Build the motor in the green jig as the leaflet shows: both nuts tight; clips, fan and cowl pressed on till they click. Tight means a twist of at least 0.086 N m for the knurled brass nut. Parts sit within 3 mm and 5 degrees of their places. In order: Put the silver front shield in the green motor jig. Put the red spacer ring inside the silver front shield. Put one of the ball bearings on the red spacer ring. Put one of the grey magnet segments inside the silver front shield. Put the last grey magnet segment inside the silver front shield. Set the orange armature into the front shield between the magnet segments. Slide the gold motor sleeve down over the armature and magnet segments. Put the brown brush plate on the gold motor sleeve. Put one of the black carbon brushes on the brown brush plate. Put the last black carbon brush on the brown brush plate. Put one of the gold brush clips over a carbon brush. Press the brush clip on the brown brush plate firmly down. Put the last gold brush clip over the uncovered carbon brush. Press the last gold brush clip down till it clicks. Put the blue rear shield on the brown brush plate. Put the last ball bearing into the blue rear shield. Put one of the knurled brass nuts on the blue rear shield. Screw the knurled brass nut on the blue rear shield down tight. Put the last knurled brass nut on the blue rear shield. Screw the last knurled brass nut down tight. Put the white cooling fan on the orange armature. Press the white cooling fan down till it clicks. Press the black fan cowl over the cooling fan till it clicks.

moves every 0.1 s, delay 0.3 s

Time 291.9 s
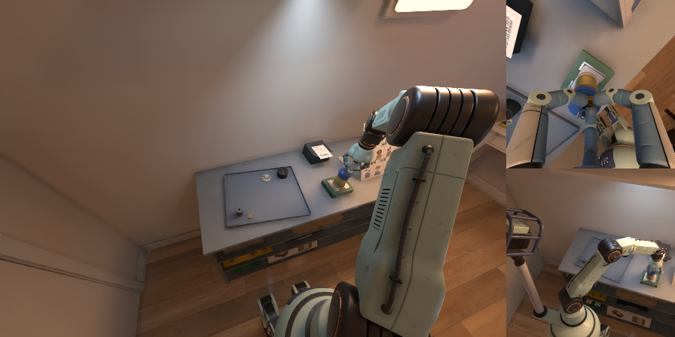C548 R610647382500600500531500405009t500488631i512505631m489507631e575541315

Rt500503498i494498496m504497497
Rt500501499i498499499m502499499
R500501500500496500500t500499500i501500500m499500500
R500501500500483500500t500498500i501501500m499501500
R500501500500469500500t500499500
R500500500500456500500
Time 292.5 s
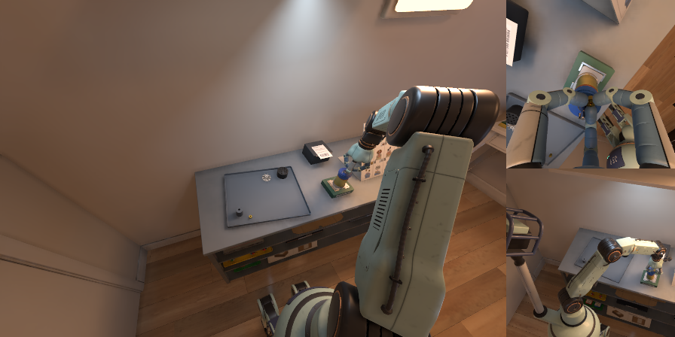C548 R610647382500600500528500404010t500487631i512505631m489507631e575541315

R500500500500449500500
R500500500500446500500
R500500500500449500500i500499500
R500500500500469500500
R500500500500488500500
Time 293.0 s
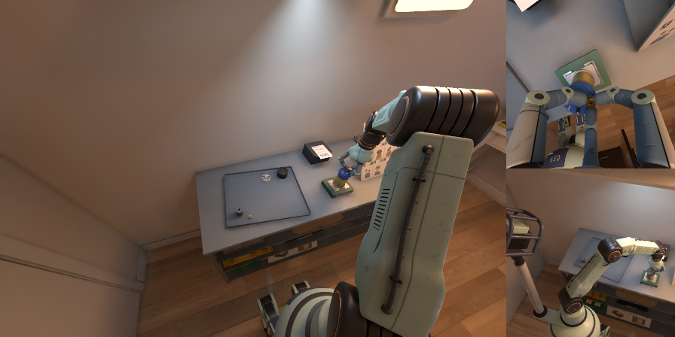C548 R610647382500600500585500447013t500485631i513507631m488508631e575541315

hold
hold
R500500500500502500500t500503501i497500501m498500501
R500500500500505500500t500503499i495499498m504497498
R500500500500517500500t500505497i491496495m508495495
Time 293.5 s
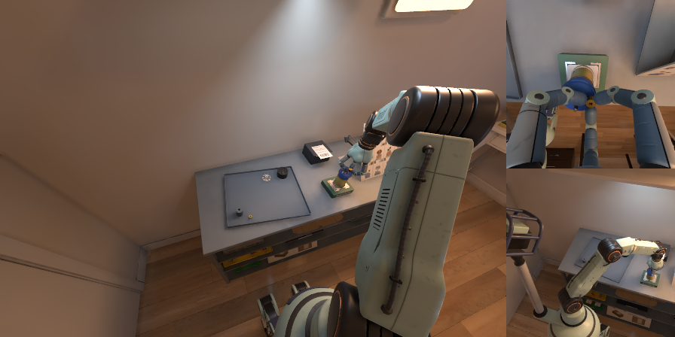C548 R610647382500600500598500482013t500485631i513506631m488508631e575540315

R500501499500531500500i493496494
R500500499500543500500t500505497i492496494
R500500500500551500500t500505497i491496494m508496495
R500500500500554500500t500506496i490496493m508495494
R500500500500551500500t500507495i489495492m510494493
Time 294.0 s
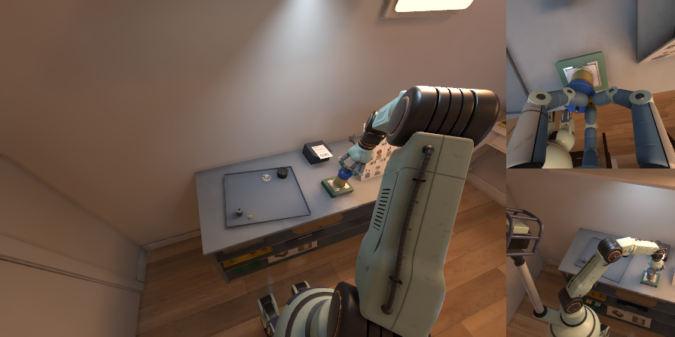C548 R610647382500600500587500450010t500487631i512505631m489506631e575541315

R500500500500531500500t500508495i488494491m510494492
Rm511494492
Rt500506496i490495493m509495494
Rt500504497i492497495m506496496
Rt500503498i494497496m505497497
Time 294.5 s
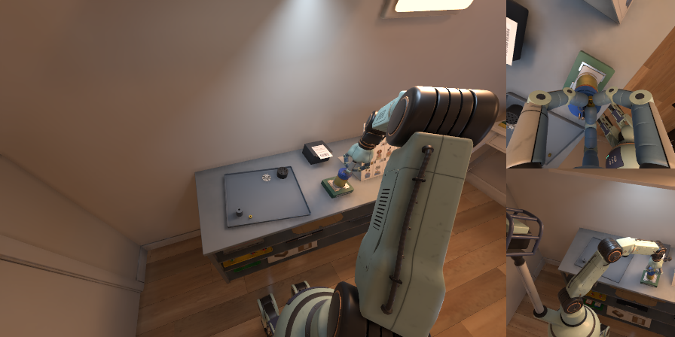C548 R610647382500600500527500404009t500487631i512505631m489507631e575541315

Rt500501499i498499499m502499499
R500500500500496500500t500499500i501501500m499501500
R500500500500483500500t500499500
R500501500500469500500
R500501500500457500500
R500500500500449500500
R500500500500446500500
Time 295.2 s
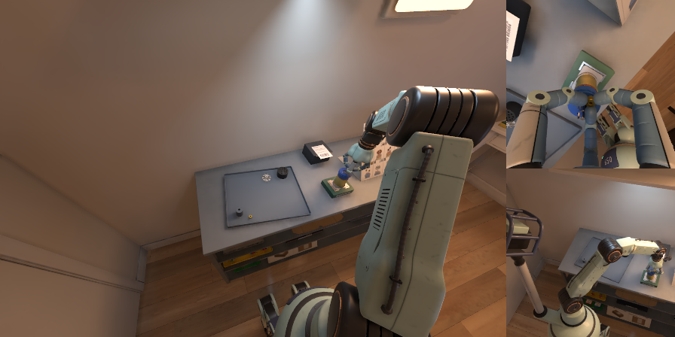C548 R610647382500600500538500407012t500486631i513506632m488507631e575541315

R500500500500450500500
R500500500500468500500i500499500
R500500500500488500500
hold
Ri500499499
